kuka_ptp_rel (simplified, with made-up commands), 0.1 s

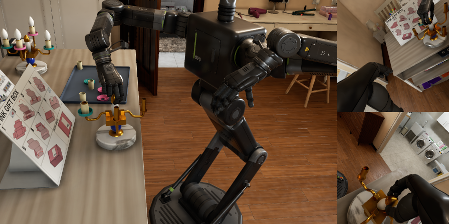R joints 97 42 -99 101 116 -55 -39, 425 -76 1046, 0 -1 -100, 1 100 -1, 19, tips 15 30 124, 24 63 125, 6 66 125, -10 40 59, -21 40 53. L joints 68 121 -39 140 117 -63 9, 236 341 1184, 1 0 -100, -94 34 -1, 96, tips 15 12 123, 21 -106 124, 4 -106 125, -13 -107 122, -28 -104 102. Torso joints 359. Base. Camera 857 911 1652, -48 -70 -52, -84 54 5

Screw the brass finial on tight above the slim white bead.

R: PTP_REL {A1 2.44, A2 0.50, A3 -2.89, A4 3.09, A5 -6.50, A6 3.30, A7 12.46}
R: GRIP(4.6)
R: SET_little({little_x -0.3, little_y 0.7, little_z -1.0})
